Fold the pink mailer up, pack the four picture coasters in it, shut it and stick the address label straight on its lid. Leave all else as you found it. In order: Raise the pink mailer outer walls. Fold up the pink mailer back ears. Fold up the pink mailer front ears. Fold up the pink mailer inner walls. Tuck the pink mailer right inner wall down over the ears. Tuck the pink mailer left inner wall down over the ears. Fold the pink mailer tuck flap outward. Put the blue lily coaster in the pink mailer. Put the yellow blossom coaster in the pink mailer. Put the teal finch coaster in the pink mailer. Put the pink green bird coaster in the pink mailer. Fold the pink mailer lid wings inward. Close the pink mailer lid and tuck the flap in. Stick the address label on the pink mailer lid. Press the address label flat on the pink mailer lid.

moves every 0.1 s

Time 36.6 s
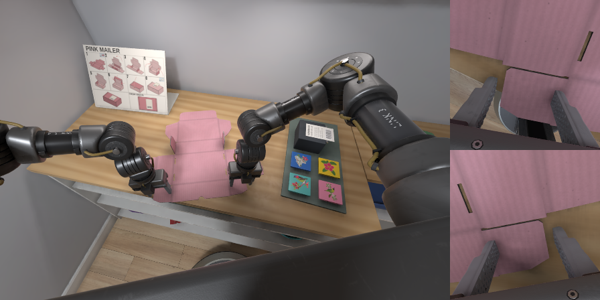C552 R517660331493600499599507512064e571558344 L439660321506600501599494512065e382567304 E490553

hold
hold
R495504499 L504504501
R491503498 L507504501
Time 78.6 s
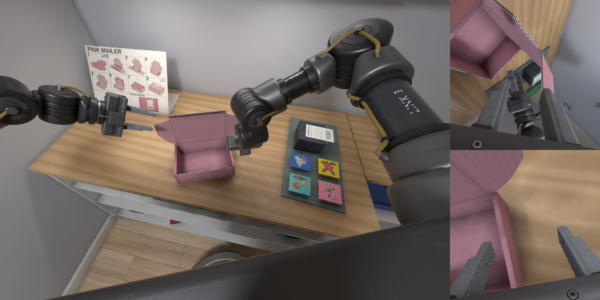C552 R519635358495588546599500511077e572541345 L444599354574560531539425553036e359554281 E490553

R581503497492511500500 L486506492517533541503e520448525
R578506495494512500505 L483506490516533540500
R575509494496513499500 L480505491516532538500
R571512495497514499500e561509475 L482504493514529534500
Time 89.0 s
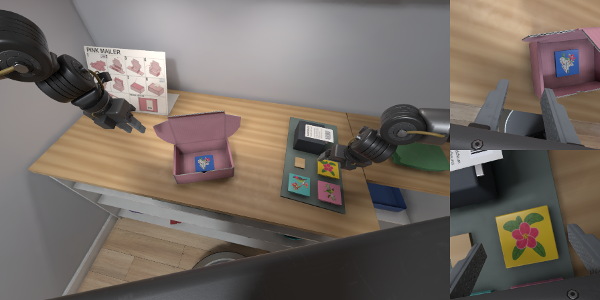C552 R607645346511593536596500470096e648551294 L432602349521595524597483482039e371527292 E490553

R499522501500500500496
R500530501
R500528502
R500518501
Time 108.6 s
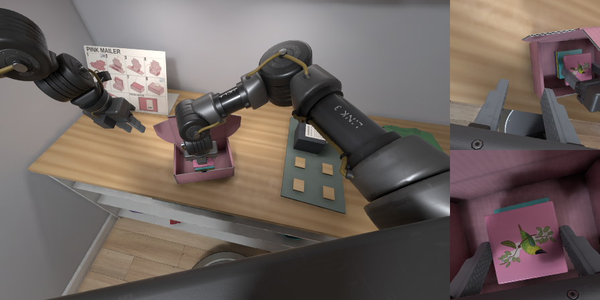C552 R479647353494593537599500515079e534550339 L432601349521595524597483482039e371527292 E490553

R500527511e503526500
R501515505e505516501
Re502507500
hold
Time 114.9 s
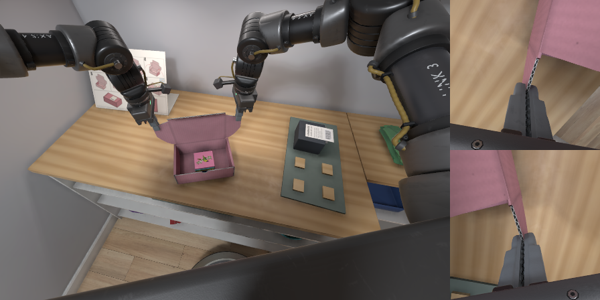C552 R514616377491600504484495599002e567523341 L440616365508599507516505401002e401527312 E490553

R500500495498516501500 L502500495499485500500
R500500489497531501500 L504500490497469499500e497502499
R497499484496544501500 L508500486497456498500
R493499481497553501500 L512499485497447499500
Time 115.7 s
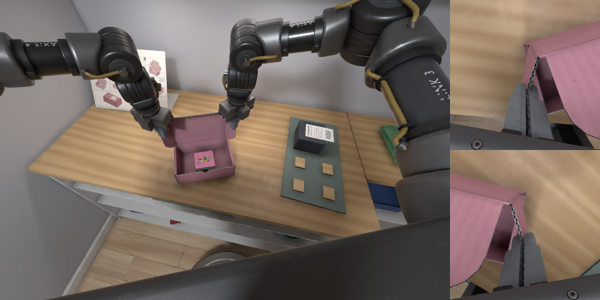C552 R508617365495599513585498553002e568529342 L449617355501599514597503476002e401530313 E490553

R485507480512541507500e483497500 L520507486514458497500e517490504
R490510481516528508500e483497499 L515511484518472498500e514496504
R496514481520514507500e481498499 L509514483521486500500
R501516481523503505500e472497498 L505516482523497502500e521504507
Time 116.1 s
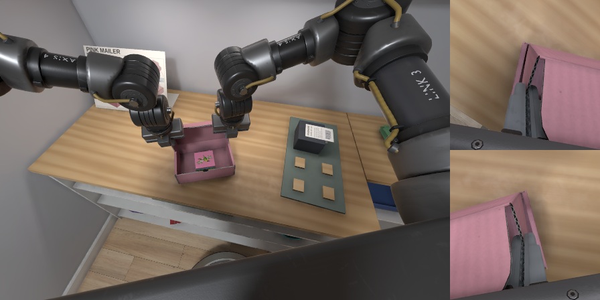C552 R504621358494593536599501512002e560528342 L455621349493593536598499520002e407528315 E490553

R504517483522498502500e462501497 L502518483521502505500e533502510
R504516486520496501500e451504494 L501517486519503505500e542506511
R503515489518497501500e443505490 L501516489517503504500e550508511
R501513492515498501500e439505485 L501514491514502503514e556508509
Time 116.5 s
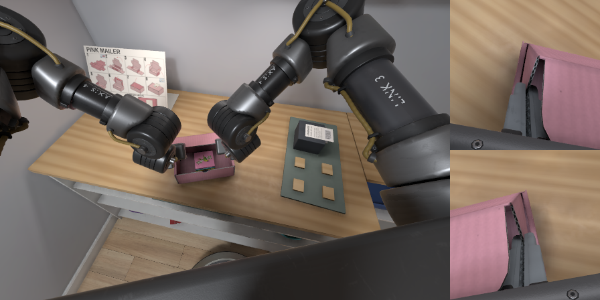C552 R506627352490578561599501516002e542529340 L455627344490578562599500517002e423530319 E490553

R500507495509500501500e458504488 L501509495508501502500e540505505
Re484501495
hold
L500498499
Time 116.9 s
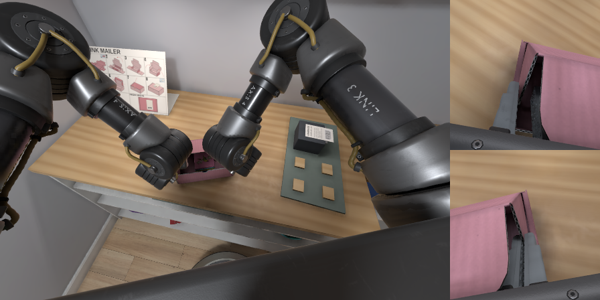C552 R506629351489574567599500516002e532530337 L456629342489573567599500516016e433532320 E490553

L501490491500500500500e520482496
R500500501501500500500 L500481482e532471492
L491480480
L481484483498498499510e498478492
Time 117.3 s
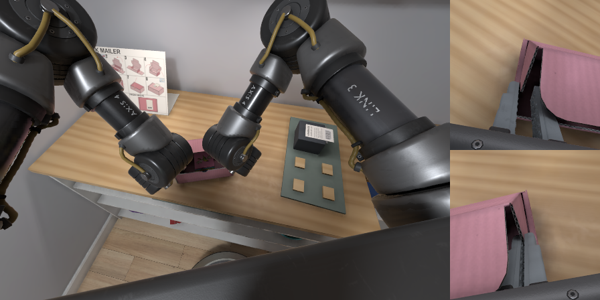C552 R506629351489573567599500516002e532530337 L455623337489573567599500516016e440523318 E490553

R499500500 L480480489492489491500
L487470493485480482521
L496460494479472474500
L504458496476468471515
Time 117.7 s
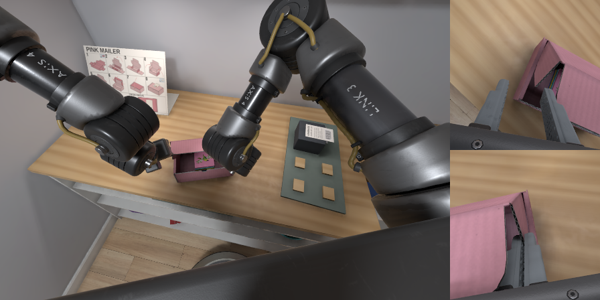C552 R506629351489573567599500516002e532530336 L449613333491586551590485541039e416508310 E490553

L518468506476462473500
L532484517477457477516e494499497
L543499527477455483500e523513516
L547505532478454485516e531523523
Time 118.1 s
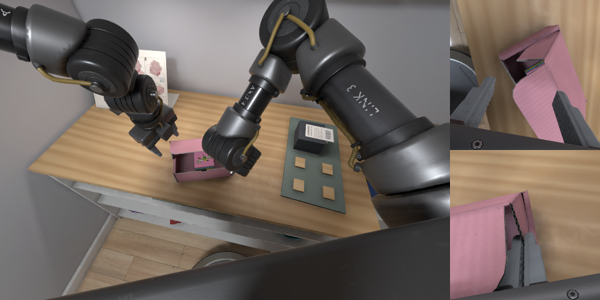C552 R506629351489573567599500516002e532530337 L462605340503599515538485591075e413508309 E490553

L548508532479454487500
L544510528480457488503
L530517518486470492500
L516522508494484495500
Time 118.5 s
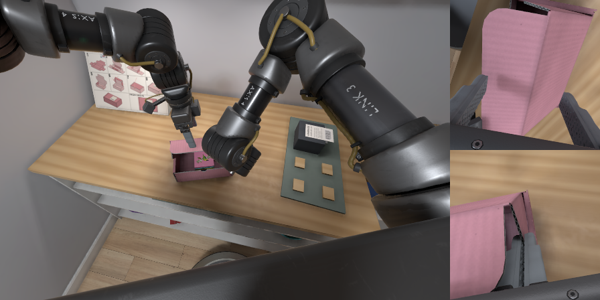C552 R506629351489573567599500516002e532530336 L477609349513599495489506599085e421519315 E490553

L505516502499495498500
L501506500
hold
hold
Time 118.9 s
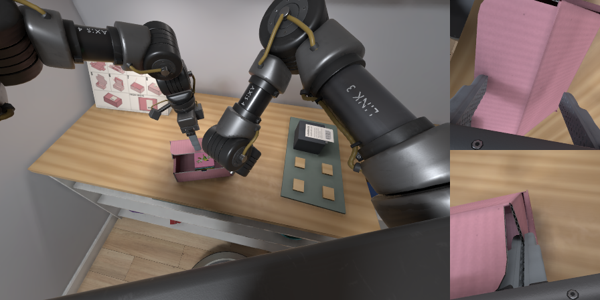C552 R506629351489573567599500516002e532530337 L478614350515599495485508599085e421523317 E490553

R500500500500500501514
hold
hold
hold
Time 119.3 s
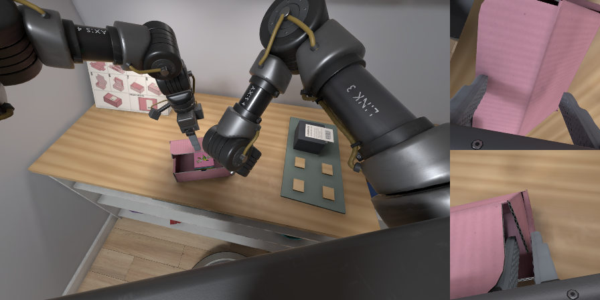C552 R506629351489573567599501516016e532530337 L478613350515599495485507599085e421522317 E490553

R501494495
R502484486e479477485
R510480482e476469481
R524483487e491476488
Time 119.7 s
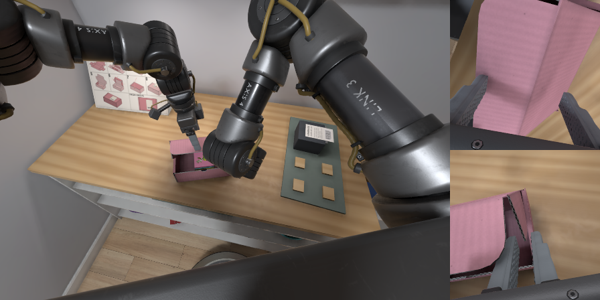C552 R509624346488573567599501516016e526523332 L478613350515599495485508599085e422522317 E490553

R530490498496500500493e532482507
R525495512489501501500e582483522
R518496520483501502500e612487523
R512498527478500504500
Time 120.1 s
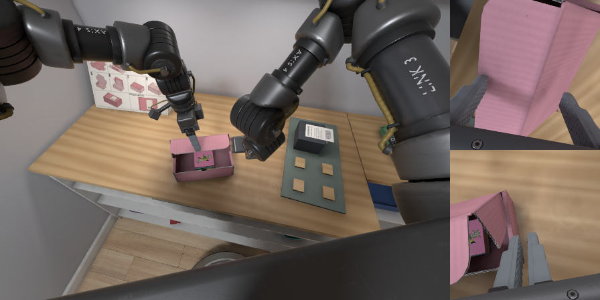C552 R518621350489583555599504514008e551517337 L478613350515599495485508599085e421522316 E490553

R504500536472498506497e615522507
R494505544469497509500 L499500499
R478513548473497510500
R464521546480497510500
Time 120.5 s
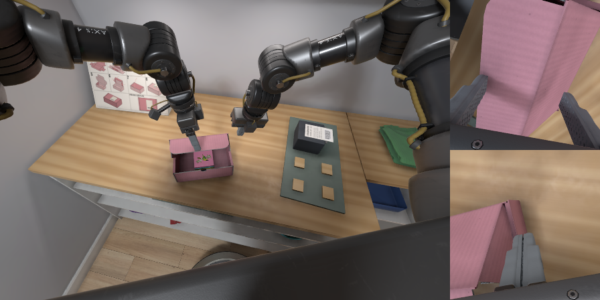C552 R513625368477595520597521513000e581527340 L478614350515599495485507599085e420522317 E490553

R454526543484497509500
R452527538487497509500
R451528528490497509500
R449530516493498508500
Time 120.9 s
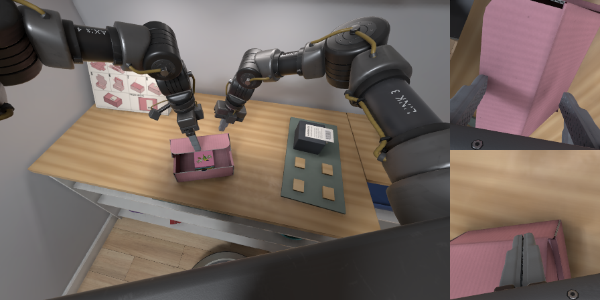C552 R495636381465594502593534512000e566542344 L478614350515599495485507599085e421522317 E490553

R447530503497499508500
R450529493499500507500
R465527487
R479521486500501503500
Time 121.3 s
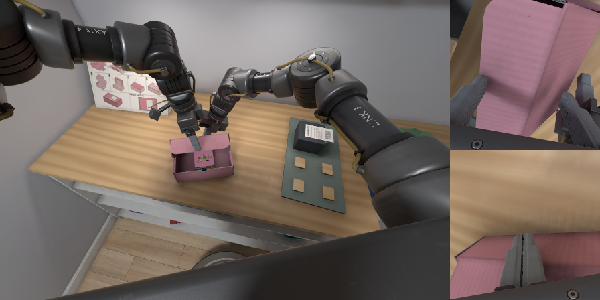C552 R477648378458591500590542511000e552557343 L478614350515599495485507599085e421522317 E490553

R491512491
R497504497500500501500
hold
hold
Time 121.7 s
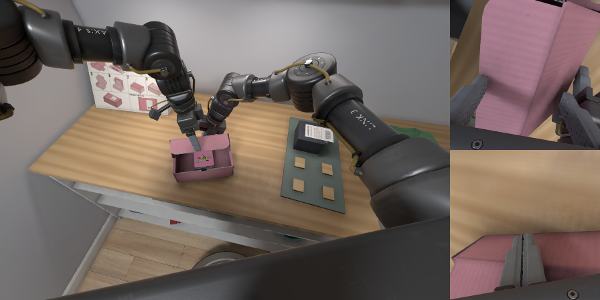C552 R476649378457590499590542511000e551558343 L478614350515599495485507599085e421523317 E490553

L499509498502501500500
L498517495505502501500
L498523492512500503500
R500500500 L498522492520498503495e494505500
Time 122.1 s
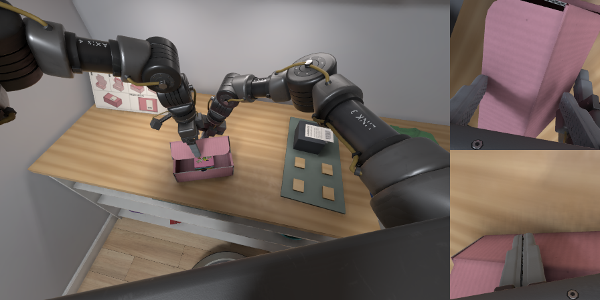C552 R476649377457590500590542511000e551558343 L477620348513599506486496599085e419525317 E490553

L499522494524497503500e498506501
L499521499524497503494e504508503
L499521505519498502500
L499521509513498502495
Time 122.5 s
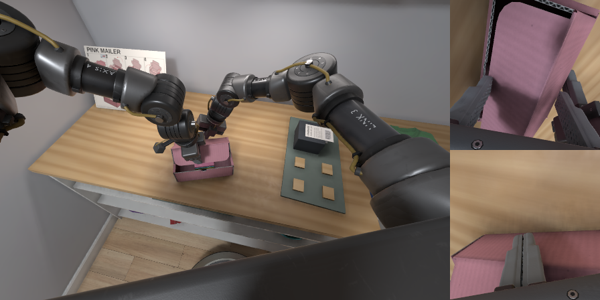C552 R476649378457590500590542511000e551558344 L477629348509593535483467593070e420528318 E490553

L499519511507499501500
R500500500 L499518509501500500500
L500515505491501499500
L502514499483502498500
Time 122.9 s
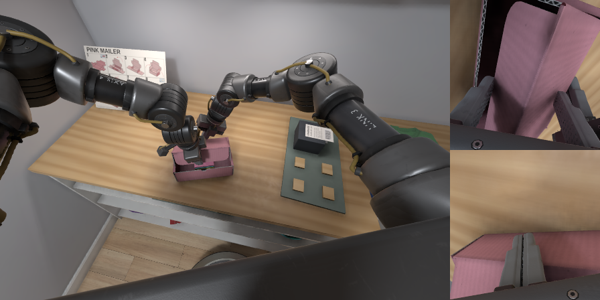C552 R476649378457590500590542511000e551558344 L477635350509595531483471594071e421534320 E490553

L503512495485502498500
L503512492491502498503
L502512489490502498500
L502511488483503497504e500507501
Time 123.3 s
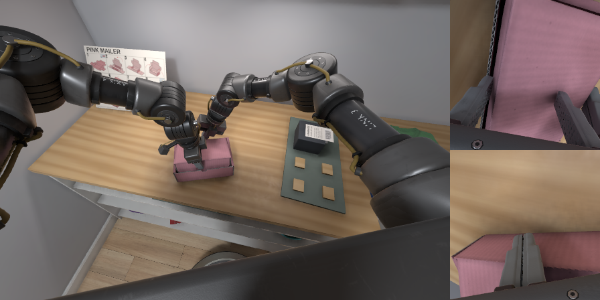C552 R476649377457590500590542511000e551558344 L478639347512598516485486598076e420538320 E490553

L501510490479503497500
L500510494480503497500
L501509497486502498500
L501507498492501499500
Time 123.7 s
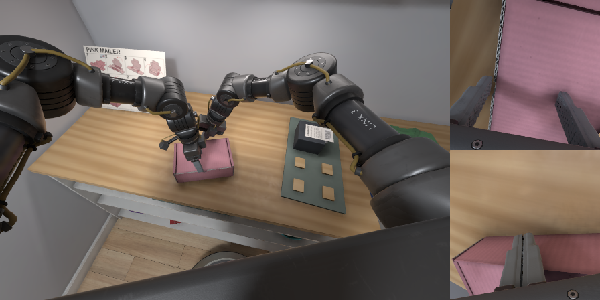C552 R476649377457590500590542511000e551558343 L478642345515599494488508599076e422541320 E490553

L501504498
hold
hold
R505483503e505484503
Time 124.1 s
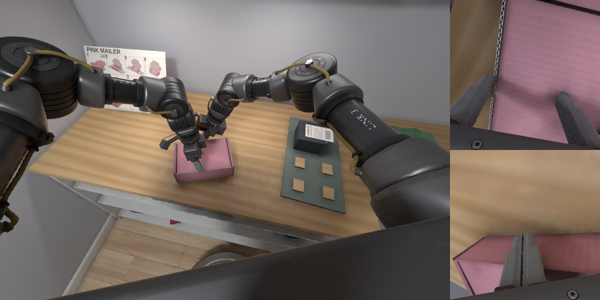C552 R476649377457590500590542511000e551558344 L478642345515599494488508599076e422542321 E490553

R512466505
R526455506500501502500
R539460502500502505507 L501501498
R556470501501504509500 L501488499
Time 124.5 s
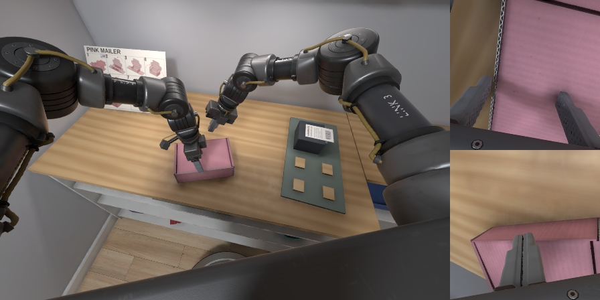C552 R488632379453589501588546510000e565546345 L478642345515599493488509599076e423542321 E490553

R567482498500505511509 L500473501498500500493
R573487497500505512500e588501481 L499461511500500502500
R573487496501505512503e584503473 L497457521502500505493
R571488496501505512500e579505467 L496458529504500508493
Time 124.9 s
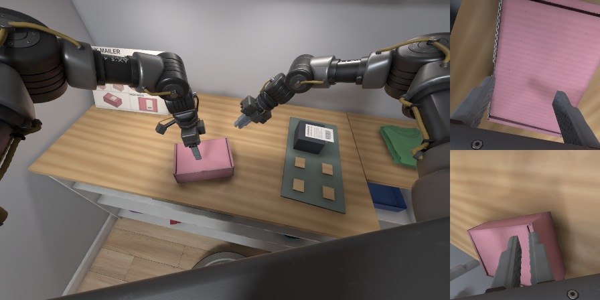C552 R517626378440580507580560504011e600545338 L477627351511599495487507599063e424532320 E490553

R572489496500506512503e572508461 L495460532504499509500
R573490497500506513500e567507457 L496466530504499508493
R573492497501506513503 L497474523503500506500
R573494497501506512500 L497486513502500503493
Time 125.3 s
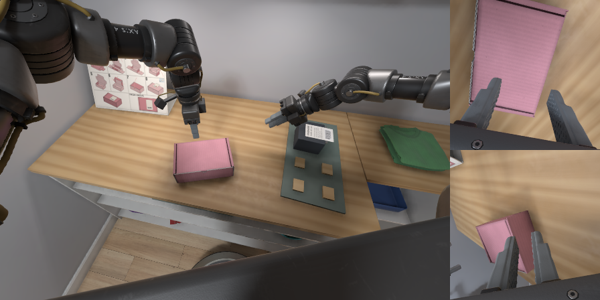C552 R547622377428568513568573498017e627548320 L475614362501600499486501599049e434522318 E490553

R573495497501506512503 L498495505
R572497497501505512500 L499500500500500500493
R573499497500505512503
R573500498501506512500 L500500500500500500493
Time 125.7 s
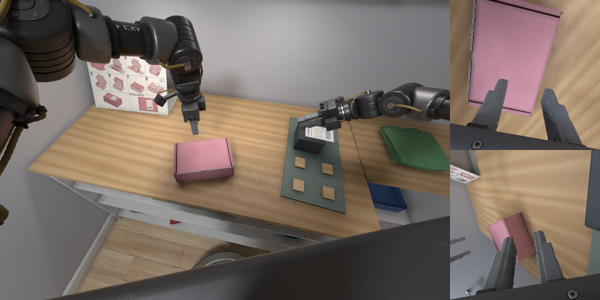C552 R577621376419554520555584494023e643553303 L475614362500600500486500599035e436522318 E490553

R574501498501506512504
R573503497501506512500 L500500499500500500493
R572502498501506513500
R566502498501505512500 L500500500500500500493
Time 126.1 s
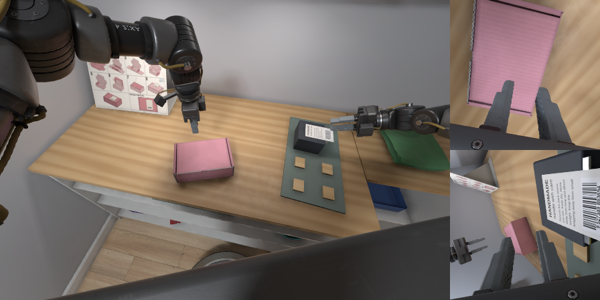C552 R607622375412539528539592492027e648559294 L475614362500600500486500599021e436522318 E490553

R558502498501504510503
R545502498500503507500 L500500500500500500493
R529501498500502505500
R513500500 L499500500500500500497
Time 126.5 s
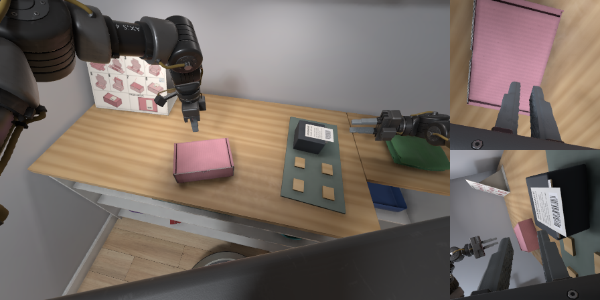C552 R624623373410531531530595491030e647568293 L475614362500600500486500599010e436522318 E490553

R503500500500501501500
hold
R499500500
hold
hold
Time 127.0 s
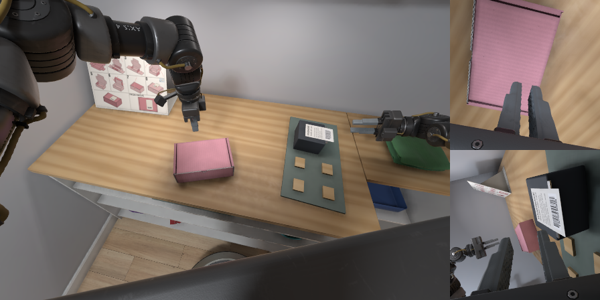C552 R624623374410531532529595491030e647569293 L475614362500600500486500599010e436522318 E490553

R496515502501500504500
R492530504503500508500
R487541505503500509500
R484537506502500508500
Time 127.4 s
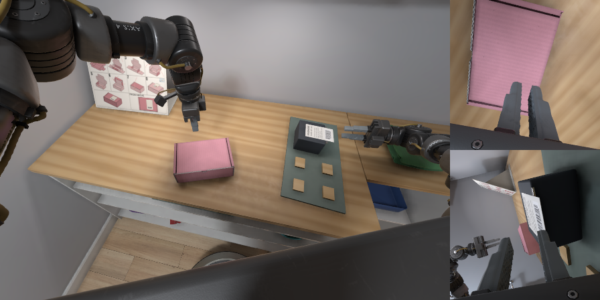C552 R621634375408521532520598494030e640582297 L475614362500600500486500599010e436522318 E490553

R478526508501500506500
R474513508 L499500499
R482503505
hold
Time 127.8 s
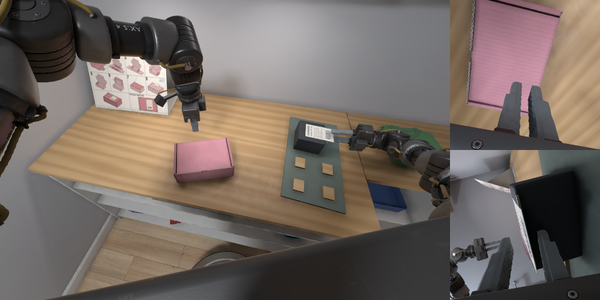C552 R613639378407517532516599495030e634589301 L475614362500600500486500599010e436522318 E490553

R500500500
R500500501500501500470
hold
hold
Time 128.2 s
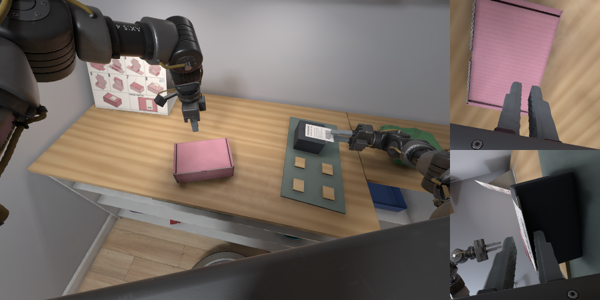C552 R613639378407517533516599494015e634589300 L475614362500600500486500599010e436522318 E490553

hold
R500500499
hold
hold
hold
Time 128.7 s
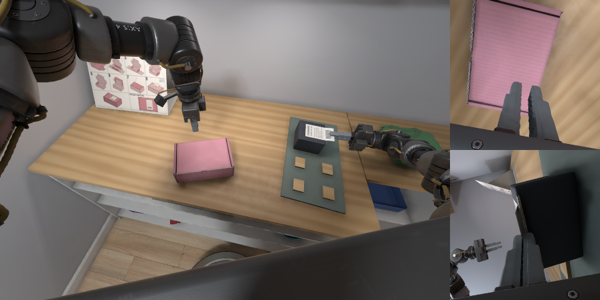C552 R613639378407517533516599495000e635589300 L475614362500600500486500599010e436522318 E490553

R502485499501499502520
R505468498501499504509
R507456497502500505500
R504456496502501506488
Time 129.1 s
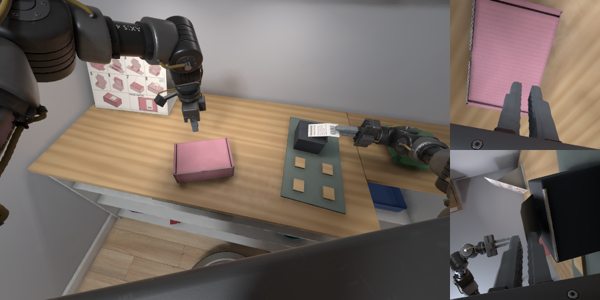C552 R614629377406512533512599496008e639584296 L475614362500600500486500599010e436522318 E490553

R490463494502504506500
R474470492502507505500
R455481489501511503500e523485459
R441491486501514501500
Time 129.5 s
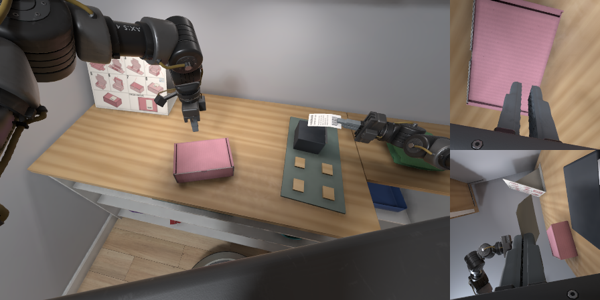C552 R605617375409506542506600498000e648578283 L475614362500600500486500599010e436522318 E490553

R432497484500517501500
R431500485500517500500
R431502485500517500500
R432503484500517500500
